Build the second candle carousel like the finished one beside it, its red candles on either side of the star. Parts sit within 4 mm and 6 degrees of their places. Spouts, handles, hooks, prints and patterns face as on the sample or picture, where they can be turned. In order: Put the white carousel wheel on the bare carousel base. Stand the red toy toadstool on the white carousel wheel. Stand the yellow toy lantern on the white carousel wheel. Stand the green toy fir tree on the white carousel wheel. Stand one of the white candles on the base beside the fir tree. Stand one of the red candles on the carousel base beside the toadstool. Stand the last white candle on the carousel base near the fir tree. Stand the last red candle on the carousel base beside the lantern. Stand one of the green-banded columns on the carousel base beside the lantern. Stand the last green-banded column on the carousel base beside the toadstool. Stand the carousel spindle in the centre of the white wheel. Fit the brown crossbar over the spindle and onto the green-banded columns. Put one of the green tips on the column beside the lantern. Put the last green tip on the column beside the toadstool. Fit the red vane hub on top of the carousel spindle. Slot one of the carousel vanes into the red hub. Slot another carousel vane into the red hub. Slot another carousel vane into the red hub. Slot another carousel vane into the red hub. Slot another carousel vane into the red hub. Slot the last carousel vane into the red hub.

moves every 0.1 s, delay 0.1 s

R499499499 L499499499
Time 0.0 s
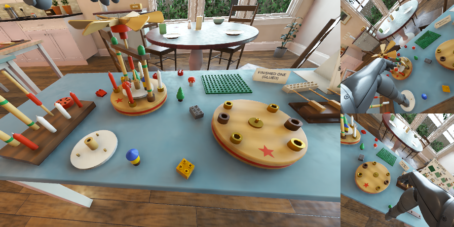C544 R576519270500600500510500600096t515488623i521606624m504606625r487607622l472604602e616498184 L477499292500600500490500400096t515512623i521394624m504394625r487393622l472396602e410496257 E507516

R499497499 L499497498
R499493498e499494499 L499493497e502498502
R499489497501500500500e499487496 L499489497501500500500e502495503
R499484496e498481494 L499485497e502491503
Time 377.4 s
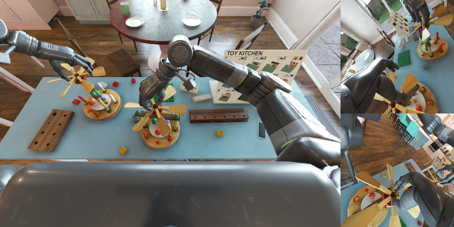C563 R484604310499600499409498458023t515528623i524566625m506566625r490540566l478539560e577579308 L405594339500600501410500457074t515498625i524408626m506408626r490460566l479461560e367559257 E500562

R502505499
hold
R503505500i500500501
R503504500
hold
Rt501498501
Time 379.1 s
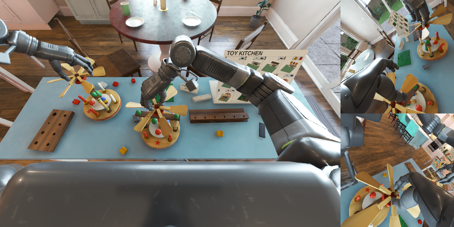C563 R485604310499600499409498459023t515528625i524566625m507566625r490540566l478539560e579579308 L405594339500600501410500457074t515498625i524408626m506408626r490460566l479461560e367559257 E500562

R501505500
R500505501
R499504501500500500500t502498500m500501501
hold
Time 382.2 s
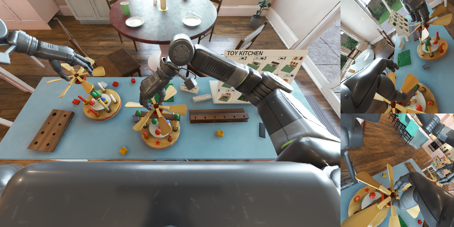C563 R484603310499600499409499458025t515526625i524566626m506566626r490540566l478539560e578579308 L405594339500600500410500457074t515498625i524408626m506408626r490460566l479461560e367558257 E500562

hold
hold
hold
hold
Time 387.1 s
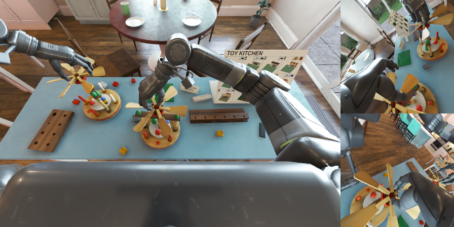C563 R484604310502600498409501458024t515527624i524566625m506566626r490540566l478539560e576578309 L405594339500600500410500457074t515498625i524408626m506408626r490460566l479461560e367558257 E500562

Rm500500499e499497501
hold
hold
hold
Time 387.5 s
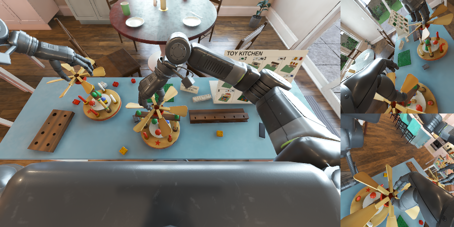C563 R484603310502600498409501458024t515527624i524566625m506566625r490540566l478539560e576577309 L405594339500600500410500457074t515498625i524408626m506408626r490460566l479461560e367559257 E500562

hold
R503500497500500501500
R504502496501501502500
R504504497
R502505499
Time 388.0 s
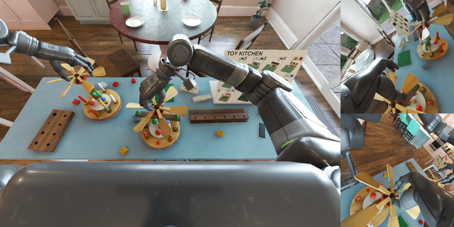C563 R485604309501600499409500458024t515527624i524566625m506566625r490540566l478539560e577578308 L405594339500600500410500457074t515498625i524408626m506408626r490460566l479461560e367559257 E500562

R501504500
R500505501500499500500
R499505501500498500500i500501500
R498505501
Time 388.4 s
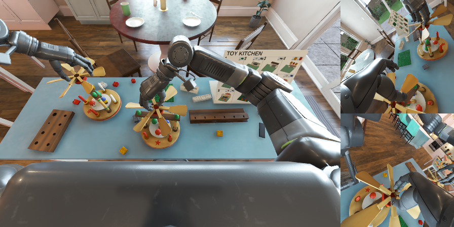C563 R484605310500600499409499458024t515527624i524566625m506566625r490540566l478539560e577579308 L405594339500600501410500457074t515498625i524408626m506408626r490460566l479461560e367559257 E500562

hold
Rt499500501
R502504499
R503503499
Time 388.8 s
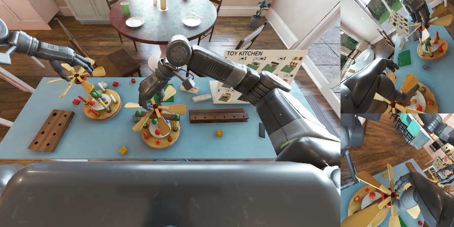C563 R483605310500600499410500457023t515528624i524566625m506566625r490540566l478539560e576579308 L405594339500600500410500457074t515498625i524408626m506408626r490460566l479461560e367559257 E500562

R503503498
R503503498
hold
Rt500499500
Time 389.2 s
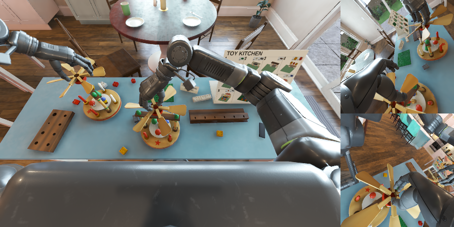C563 R484604310500600499410500457023t515528625i524566625m506566625r490540566l478539560e577579308 L405594339500600500410500457074t515498625i524408626m506408626r490460566l479461560e367559257 E500562

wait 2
R500503501i500500501
R499504502t500499501
hold
R501505500i501500500
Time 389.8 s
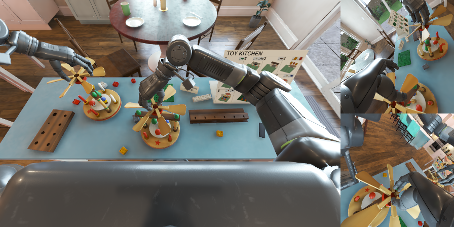C563 R483604310500600499410499457023t515528625i523566626m506566625r490540566l478539560e576579308 L405594339500600501410500457074t515498625i524408626m506408626r490460566l479461560e367559257 E500562

R503505499t500498500
R504504498i501501500
R504504498
R503503498
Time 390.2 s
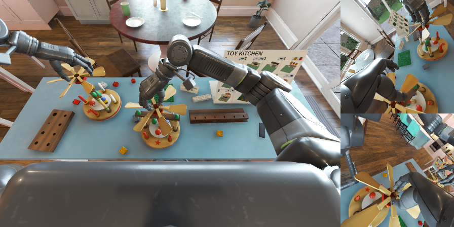C563 R484604310500600499410500457023t515527625i524565625m506566625r490540566l478539560e577578308 L405594339500600501410500457074t515498625i524408626m506408626r490460566l479461560e367559257 E500562

Rt500499500
R502502499i500502501
hold
R501501499
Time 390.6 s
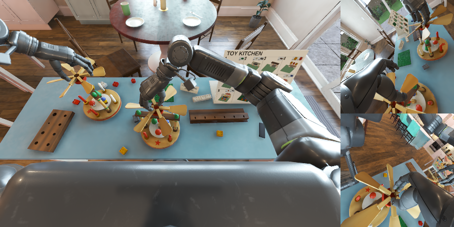C563 R484604310500600499410499457023t515527624i524565626m506566625r490540566l478539560e577579308 L405594339500600500410500457074t515498625i524408626m506408626r490460566l479461560e367559257 E500562

R501500499i500502500
R501499499
R501498499i499502500
R501497499
R501496499t500501500i500499500
R501496499
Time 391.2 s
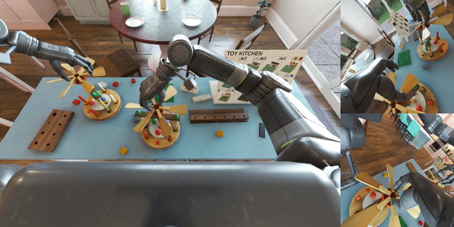C563 R484604310500600499410500457025t515526625i523567626m506566625r490540566l478539560e577578308 L405594339500600500410500457074t515498625i524408626m506408626r490460566l479461560e367559257 E500562

R501497499
R501498499
hold
hold
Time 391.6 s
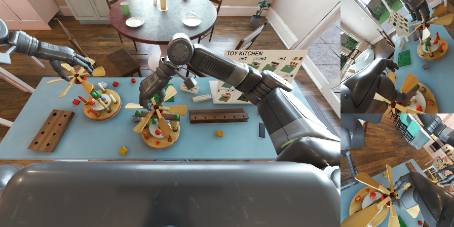C563 R484603310500600499410500457024t515527625i524566626m506566625r490540566l478539560e577578308 L405594339500600500410500457074t515498625i524408626m506408626r490460566l479461560e367559257 E500562

hold
hold
hold
hold
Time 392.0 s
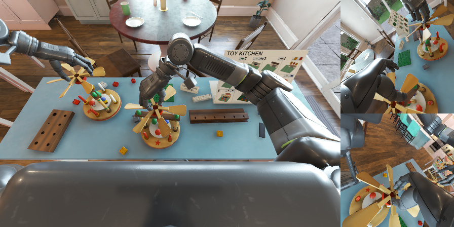C563 R484603310500600499410500457024t515527625i524566626m506566625r490540566l478539560e577578308 L405594339500600500410500457074t515498625i524408626m506408626r490460566l479461560e367559257 E500562

hold
hold
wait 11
R498500499500502500500
R496502499500503501500
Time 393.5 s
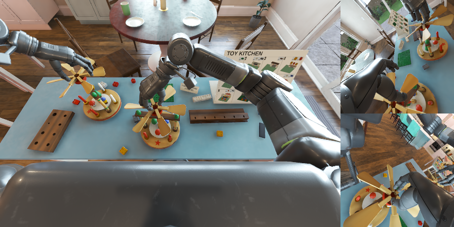C563 R484603310500600499410500457024t515527625i524566626m506566625r490540566l478539560e577578308 L405594339500600500410500457074t515498625i524408626m506408626r490460566l479461560e367559257 E500562

R497502499500503501500
R500502499
R502502499
R502503499
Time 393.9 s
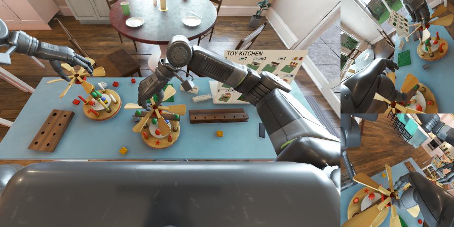C563 R483604310499600499408499460024t515528625i524566626m506566625r490540566l478539560e577579308 L405594339500600500410500457074t515498625i524408626m506408626r490460566l479461560e367559257 E500562

R503505499
R505505499500501500500
R506505499
R505505500
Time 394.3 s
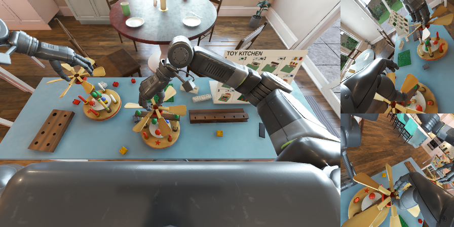C563 R484604310499600499408499461023t515528624i524566626m506566625r490540566l478539560e577579308 L405594339500600501410500457074t515498625i524408626m506408626r490460566l479461560e367559257 E500562

R504504500
R503503500
R502502499t500499500m500500501
Ri500500499
R502501499500501500500
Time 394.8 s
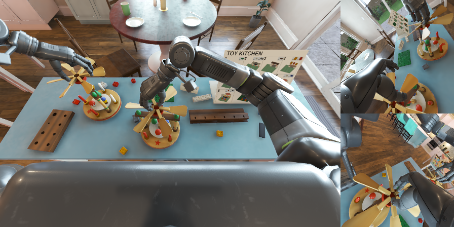C563 R484604309499600499408499461023t515527624i524566626m506566625r490540566l478539560e578579308 L405594339500600500410500457074t515498625i524408626m506408626r490460566l479461560e367559257 E500562

hold
hold
Ri500500501m500501501
R501501500500500499500m500502501
R501502500499500498500
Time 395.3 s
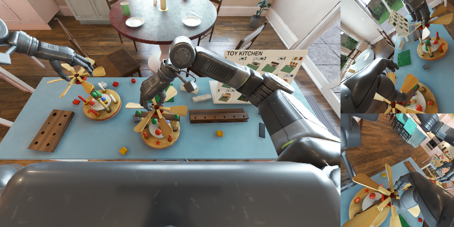C563 R484604309499600499408498462024t515527624i524567625m506565625r490540566l478539560e579579307 L405594339500600500410500457074t515498625i524408626m506408626r490460566l479461560e367559257 E500562

R501502501498501498500
hold
R501501500
R501501499500500499500
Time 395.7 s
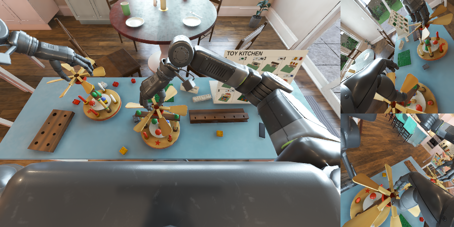C563 R484604310500600497407499463024t515527624i524566626m506566625r490540566l478539560e578579308 L405594339500600500410500457074t515498625i524408626m506408626r490460566l479461560e367559257 E500562

Rm500502501
Rt500501500
hold
Rm500502501
R502501499
hold
R502500499
hold
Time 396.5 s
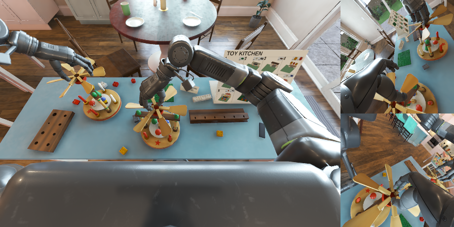C563 R484604310501600497407500463023t515528624i524566626m506567626r490540566l478539560e578579308 L405594339500600500410500457074t515498625i524408626m506408626r490460566l479461560e367559257 E500562

R501499499t500499500
R501498499
R501497499m500501500
R501496499
R501496498m500499499
R501496498
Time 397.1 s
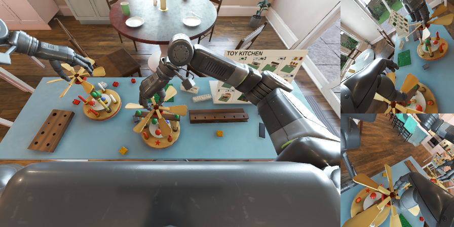C563 R484603310501600497407500463025t515527624i524566626m506568626r490540566l478539560e577578308 L405594339500600500410500457074t515498625i524408626m506408626r490460566l479461560e367559257 E500562

hold
hold
hold
R500501498499499500500
R500504497499498501500
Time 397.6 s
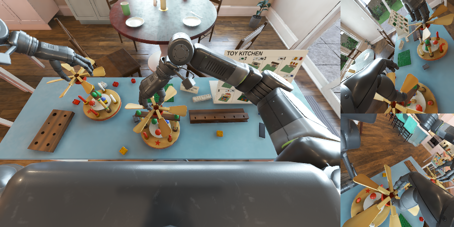C563 R484603310501600497407500463024t515527624i524566626m506567625r490540566l478539560e577578308 L405594339500600500410500457074t515498625i524408626m506408626r490460566l479461560e367559257 E500562

R501505497
R502505499
R502503501
R502504503
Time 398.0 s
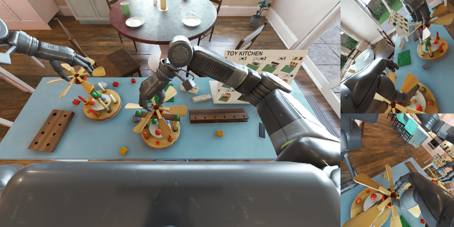C563 R484604309501600496408499461024t515527624i524566626m506567625r490540566l478539560e577579308 L405594339500600500410500457074t515498625i524408626m506408626r490460566l479461560e367559257 E500562

R502504503
R501504503
R501504502m500499501
Rt500501501
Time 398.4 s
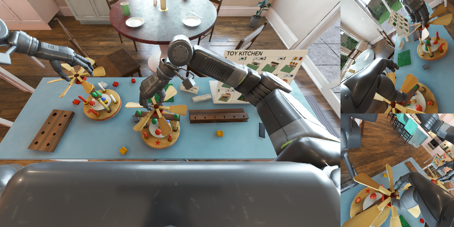C563 R484604310500600496408499461024t515527624i524566626m506567625r490540566l478539560e577579308 L405594339500600501410500457074t515498625i524408626m506408626r490460566l479461560e367559257 E500562

R502504499
R503503497t500501500
R502503497
R502502497
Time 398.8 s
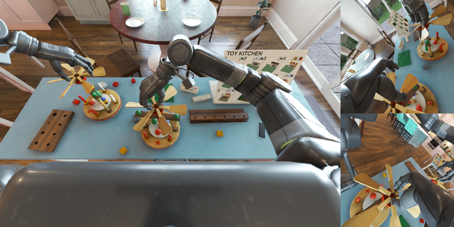C563 R484604310501600496408499461024t515527625i524566626m506566625r490540566l478539560e577579308 L405594339500600500410500457074t515498625i524408626m506408626r490460566l479461560e367559257 E500562

hold
Rm500501501
Rt500502500
hold
R501502500m500501500
R501502500499501499500
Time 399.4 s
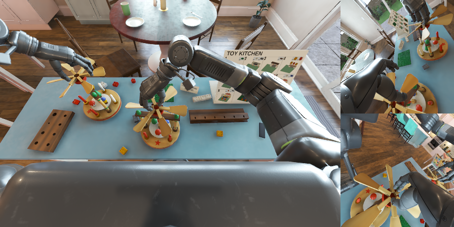C563 R484604310500600496408499461024t515527625i524566626m506566626r490540566l478539560e577579308 L405594339500600500410500457074t515498625i524408626m506408626r490460566l479461560e367559257 E500562

R501502500
R501501500499500500500
Rt500500499
R501500499
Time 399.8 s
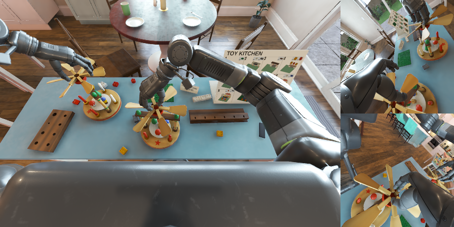C563 R484604310501600495408499461023t515528625i524566626m506567625r490540566l478539560e577579308 L405594339500600500410500457074t515498625i524408626m506408626r490460566l479461560e367559257 E500562

hold
R501498499
Rt500499501m501500500
R501496499
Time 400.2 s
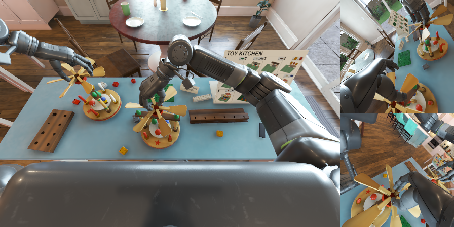C563 R484604310501600495408499461023t515528624i524566626m506567625r490540566l478539560e577579308 L405594339500600500410500457074t515498625i524408626m506408626r490460566l479461560e367559257 E500562

R501496499m500499500
R501496499m499500500
R501497499
hold
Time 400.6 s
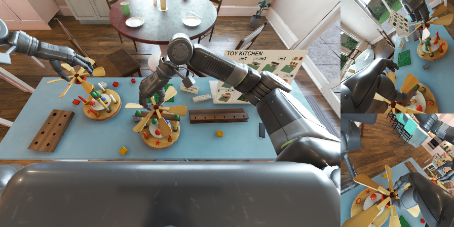C563 R484603310501600495408499461024t515527625i524566626m506566625r490540566l478539560e577579308 L405594339500600500410500457074t515498625i524408626m506408626r490460566l479461560e367559257 E500562

hold
hold
R502489499
R503478498t500498500i500502500m500502500
R507466496501500500500t500492500i500508500m500508500
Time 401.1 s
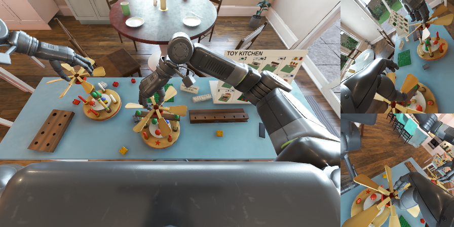C563 R484601310501600495408499461024t515527625i524566626m506566625r490540566l478539560e577578308 L405594339500600500410500457074t515498625i524408626m506408626r490460566l479461560e367559257 E500562

R514459495502500500500t500487500i500513500m500513500e507476506
R524458492502500500500t500485500i500515500m500515500e516475503
R531461489502500500500
R537468487
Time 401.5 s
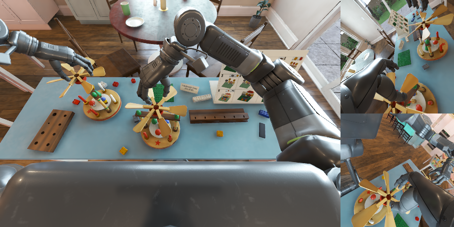C563 R490586308501600497408499461049t515515625i524579626m506579625r490540566l478539560e580569310 L405594339500600500410500457074t515498625i524408626m506408626r490460566l479461560e367559257 E500562

R539473487501500500500
R536481488501500500500
R529487489501500500500
R520492492501500500500
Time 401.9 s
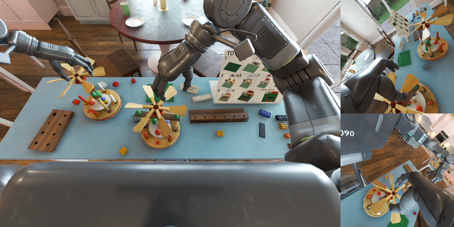C563 R504575303500600499408500462059t515510625i524584626m506584625r490540566l478539560e592564307 L405594339500600501410500457074t515498625i524408626m506408626r490460566l479461560e367558257 E500562

R513495495
hold
R503499499
hold
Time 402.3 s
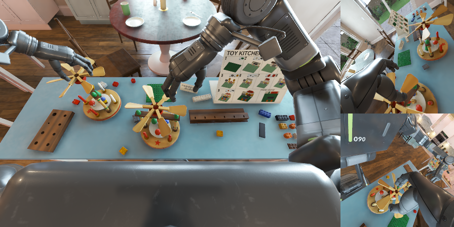C563 R510572301500600500408500462059t515510625i524584626m506584625r490540566l478539560e597563304 L405594339500600500410500457074t515498625i524408626m506408626r490460566l479461560e367558257 E500562

hold
hold
hold
hold
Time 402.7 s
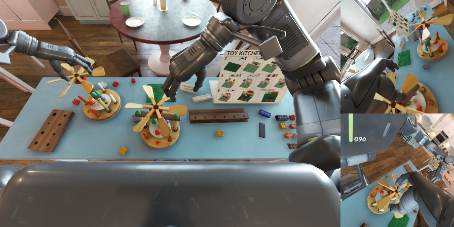C563 R510572301500600500408500462059t515510625i524584626m506584625r490540566l478539560e597563304 L405594339500600500410500457074t515498625i524408626m506408626r490460566l479461560e367558257 E500562

hold
hold
hold
hold
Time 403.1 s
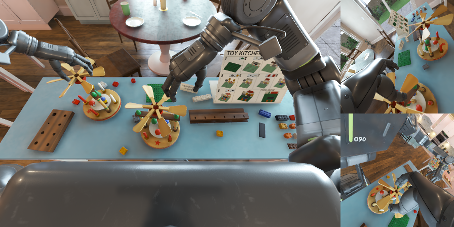C563 R510572301500600500408500462059t515510625i524584626m506584625r490540566l478539560e597563304 L405594339500600500410500457074t515498625i524408626m506408626r490460566l479461560e367558257 E500562

done
